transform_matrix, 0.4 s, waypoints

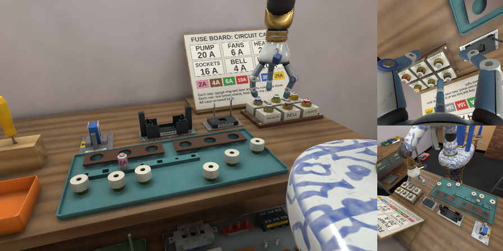R 556 -36 127, 0 1 -100, 84 54 1, 85, tips 0 -51 146, 44 26 147, -43 26 146. Base. Camera -110 384 371, 88 -21 -43, -24 -97 -4
matrix: -0.538 0.843 0.002 0.556 0.843 0.538 0.012 -0.036 0.009 0.008 -1.000 0.127; gripper: 0.085; thumb: 0.000 -0.051 0.146; index: 0.044 0.026 0.147; middle: -0.043 0.026 0.146
base: 0.000 0.000 0.000

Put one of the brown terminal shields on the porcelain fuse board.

matrix: -0.283 0.959 -0.014 0.525 0.959 0.283 0.013 0.114 0.016 -0.009 -1.000 0.120; gripper: 0.086; index: 0.045 0.026 0.147; middle: -0.044 0.026 0.146
